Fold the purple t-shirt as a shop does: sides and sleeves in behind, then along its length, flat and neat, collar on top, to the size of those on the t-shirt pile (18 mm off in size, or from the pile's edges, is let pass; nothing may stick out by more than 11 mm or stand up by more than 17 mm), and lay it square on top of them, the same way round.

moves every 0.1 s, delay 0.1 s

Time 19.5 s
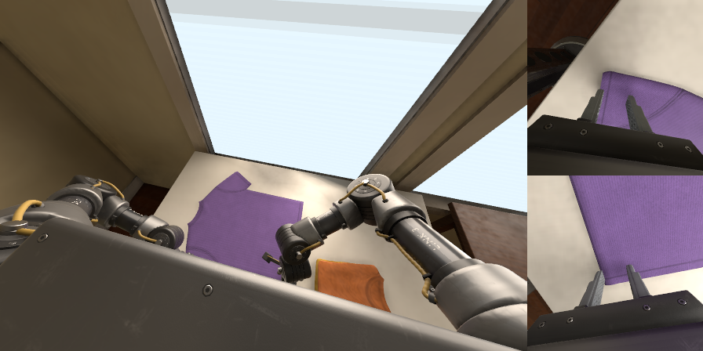C554 R522691270500600500523500597040e569597302 L437691269500600501470499595040e382603305 E514554

R500500500
R500503500 L500503499499500500500
R500506500500500499500 L501506499
R500508500 L500508499
R500508500 L501508500
R500506500 L500507500
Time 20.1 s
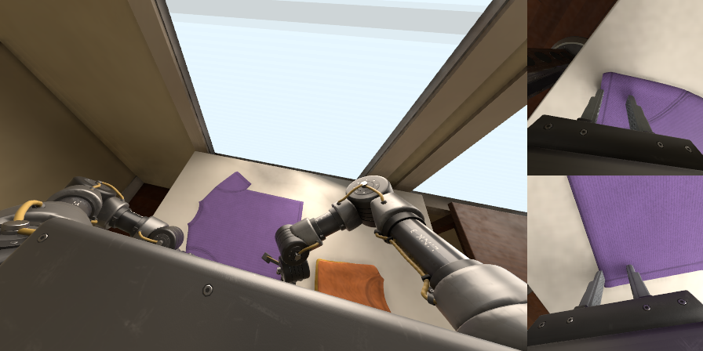C554 R522693270501600500523500597040e569598301 L437693269500600500470500595040e381604304 E514554

R500505500 L500505500
R501504500 L500503500
hold
L500502500
hold
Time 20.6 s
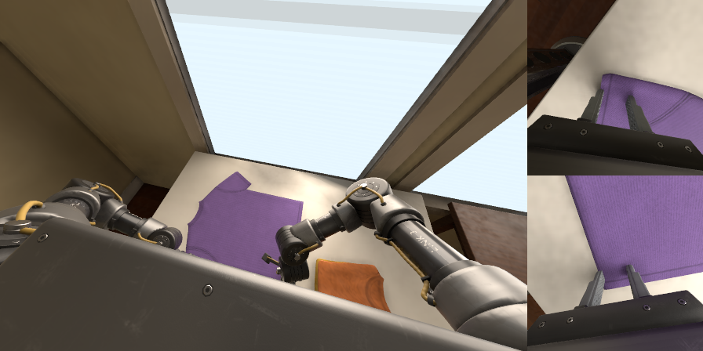C554 R522694270500600500523499597040e569599301 L437694269500600500470500595040e381603303 E514554

R500502500 L500501500
hold
hold
R501501500
hold
L500502500
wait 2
R500502500500500500490 L500502500500500500490
R501502502 L500502502
R501502504 L499501504
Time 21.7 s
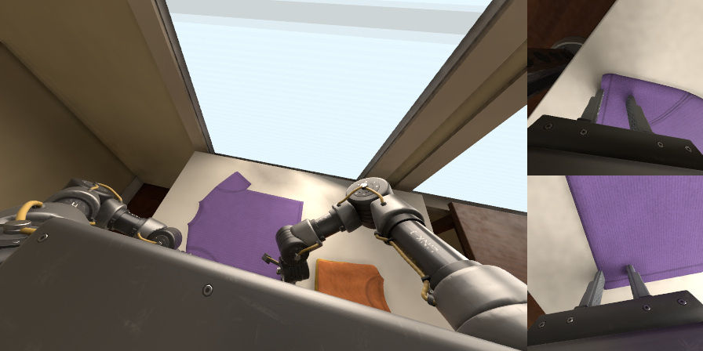C554 R522694270500600501523499597031e569599301 L437694269500600500470500595031e380603303 E514554

R502502504499500500497 L499501505500500500497
L499502504
R501502502
hold
hold
R501502502500500500490 L499502503500500500490
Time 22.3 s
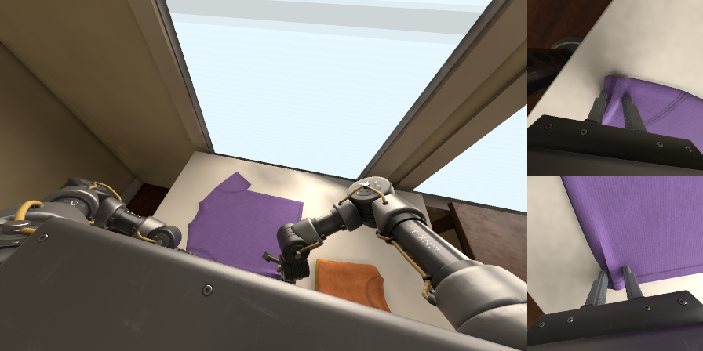C554 R522694271500600500523500597028e570599301 L436694270500600499470501595028e380603304 E514554

R501502504 L499502505
R501502504 L499502505500500500497
R501502504 L499502505
R501502503
hold
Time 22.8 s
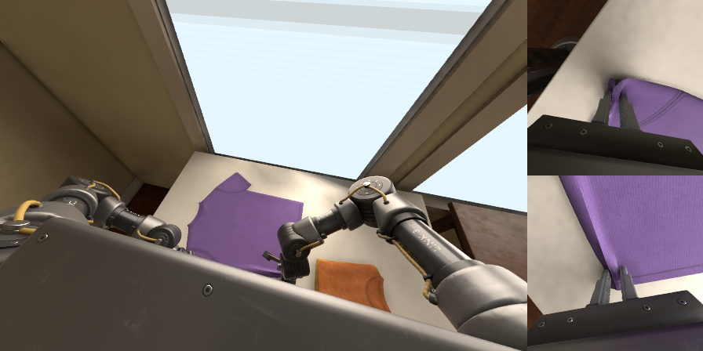C554 R523694272500600500523500597017e570598302 L436694272501600499470501596016e380602304 E514554

hold
hold
R501502502500500500491 L499502502501500501492
R501502504500500500491 L499502504501500501492
R501502506500500500493 L498502505500500500492
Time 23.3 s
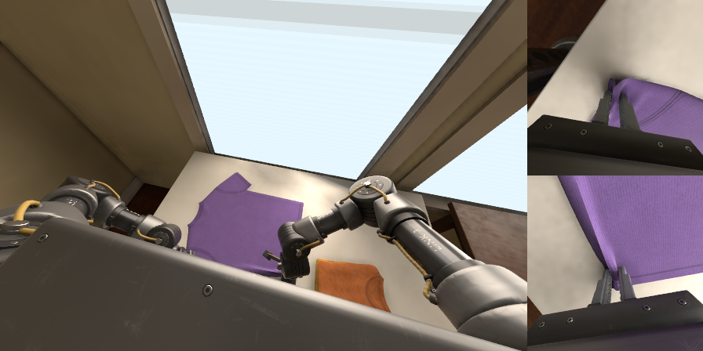C554 R523694273500600500523500597008e571598302 L436694272500600500470500596014e380602304 E514554

R501502505 L498502505500500500493
R501502504 L498502504
hold
hold
hold
hold
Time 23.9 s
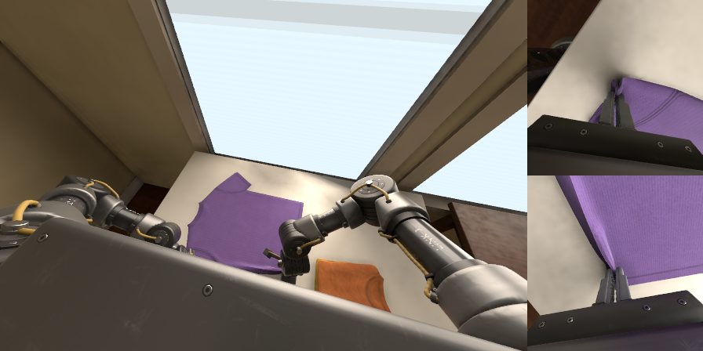C554 R523694274500600500523500597005e571597302 L435694273500600500470501596005e379601304 E514554

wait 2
R501501501 L500494503
R501500501e504505497 L501486505
R501498502e506507495 L502481507
R501497501500501500500e506507495 L503481508501501501500
R501496502e503502498 L503482509500502501495
R501495502e501499500 L503483509500504501500
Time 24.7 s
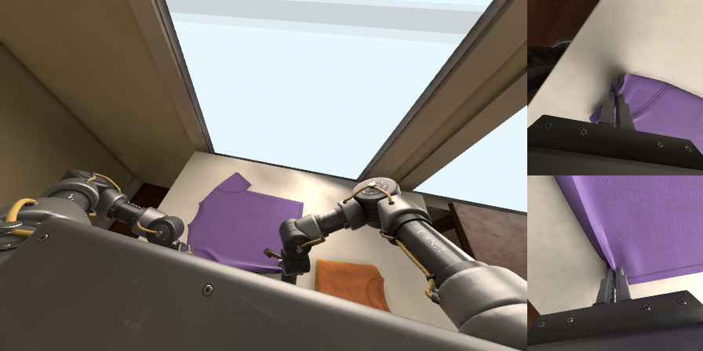C554 R523693274500600500524500597005e573599300 L436687275500600500471500596005e383599310 E514554

R500494503 L502485510500504500500
R500494503499500500500 L502485510500505500500
R501495503498500500495 L503486510500505500500
R501495503 L503486511499506501500
R502495503498500501500 L504487512499506501500
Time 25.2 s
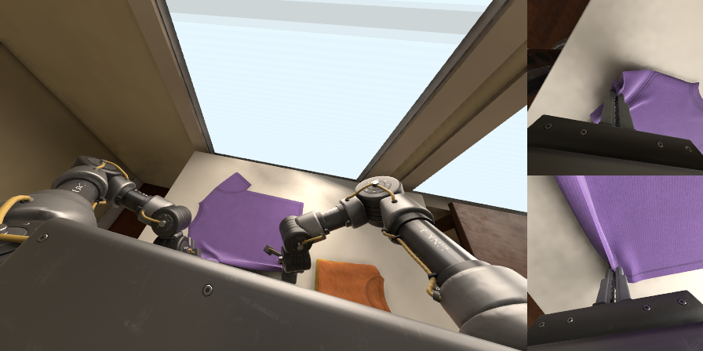C554 R524690276500600499524501597005e575597302 L438680280500600500478500598003e389594318 E514554

R501495504497500501500 L503487512498507501500
R501495505496500501500 L503487512498507501500
R500495505496500501500 L503487513498508501500
R501495504496500501500 L504488513498508501500e510482516
R501496504496500501500 L504489514497508501500e510478517
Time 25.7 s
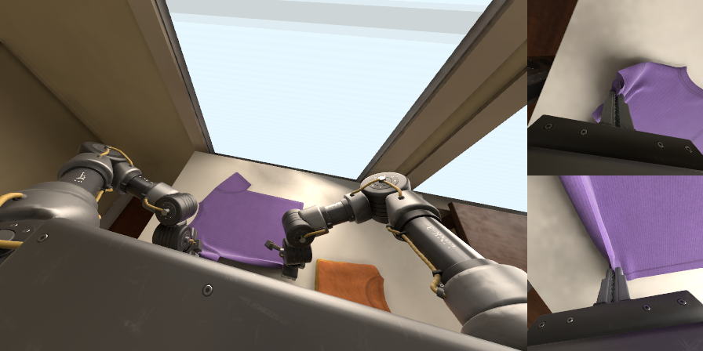C554 R524688278499600494524507597003e577594303 L439673286499600497489502599003e393588325 E514554

R502496505495500501500 L505489514496508501500e509477516
R502496505495500502500 L504489515496509501500
R502495505494500502500 L504489515496509501500
R501496505494500502500 L504490516496509501500
R501496506494500501500 L504490516496509502500
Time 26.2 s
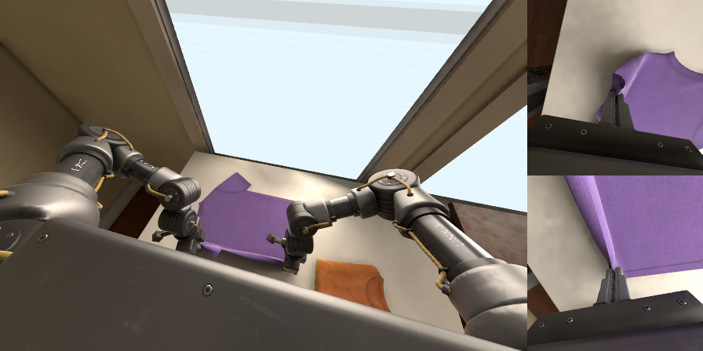C554 R524686280496599485523515596003e581592303 L441668293496600492503508600003e395579331 E514554

R501497506494500501500 L505491517495510502500
R502497506494500501500 L505492518495510502500
R502497506494500502500 L505493519495510502500e509483510
R502498507494500502500 L505495520495510502500e513479513
R502499507494500502500 L505498520495510502500e514482512
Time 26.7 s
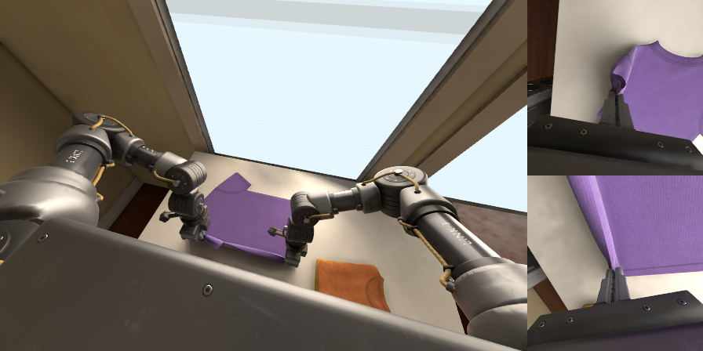C554 R525685283494597476523525594003e583590304 L443665301492599485518516597003e399571335 E514554

R502501507494500501500 L505501520494510502500
R502501507494500502500 L505504519494510502500
R501502506494500502500 L504506518495509502500
R502502506494500502500 L504508518495509502500
R501502506494500501500 L504508517495509502500
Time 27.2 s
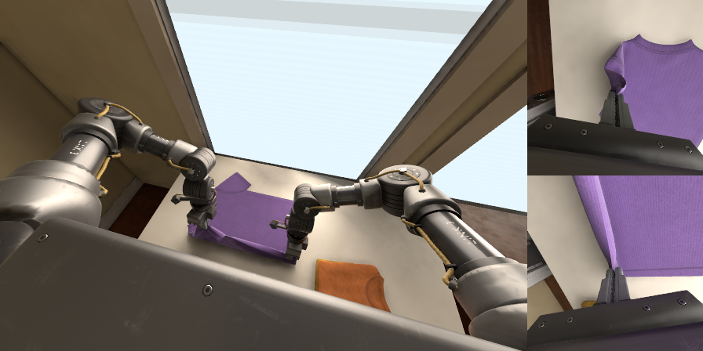C554 R526685286492594467522534591003e584589304 L445666310486596478532526591003e405569338 E514554

R502502506494500501500 L504509517494510502500
R501503505494500501500 L504509516494509502500
R502503505494500501500 L503510515494509502500
R501503505495500501500 L503510514495508502500
R501503505496500501500 L503510513495508502500
